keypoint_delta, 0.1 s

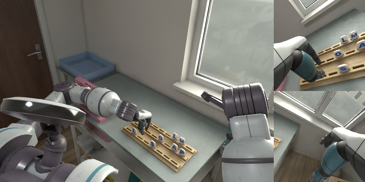R 330 490 468, 1 100 0, 81 -1 58, 119, tips 21 -14 152, 30 130 154, 6 130 155. L 55 805 868, 5 100 8, -55 9 -83, 8, tips 21 -38 154, 23 -78 154, 9 -54 93. Camera 1738, 1 53 85, 100 -1 0

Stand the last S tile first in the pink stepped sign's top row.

R500500499500500501500500501t500500500i500500500m500500500 L534513467504499505499500497t500499499i500500500m500500500
